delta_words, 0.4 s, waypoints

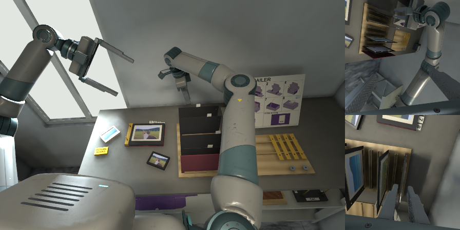R 39 683 727, 24 97 -4, -1 4 100, 23. L -209 394 555, 83 54 -15, 55 -72 42, 126. Base. Camera 907, -5 74 67, 100 6 0

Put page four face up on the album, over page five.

R right 20 down 87 near 4 tipaway 0 L left 1 B500500500
